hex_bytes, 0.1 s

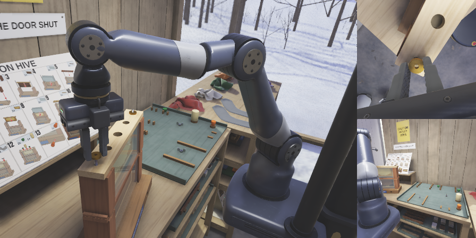R -148 305 443, 0 100 0, 79 0 62, 23. Base. Camera 639, 4 43 90, 100 -9 0

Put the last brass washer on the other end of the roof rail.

8017FD81A800800800FFF800800800
